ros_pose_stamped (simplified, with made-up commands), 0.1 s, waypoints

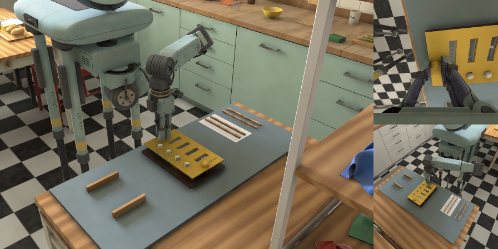R 490 -14 78, -1 1 -100, 100 -9 -1, 24. Base. Camera 1330 -679 770, -62 58 -53, 67 74 1
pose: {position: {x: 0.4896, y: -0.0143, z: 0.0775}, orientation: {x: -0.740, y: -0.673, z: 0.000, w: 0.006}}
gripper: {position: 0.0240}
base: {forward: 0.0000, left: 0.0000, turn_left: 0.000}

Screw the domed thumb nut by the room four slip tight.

pose: {position: {x: 0.4896, y: -0.0140, z: 0.0780}, orientation: {x: -0.741, y: -0.671, z: 0.000, w: 0.005}}
gripper: {position: 0.0129}
base: {forward: 0.0004, left: -0.0004, turn_left: 0.000}
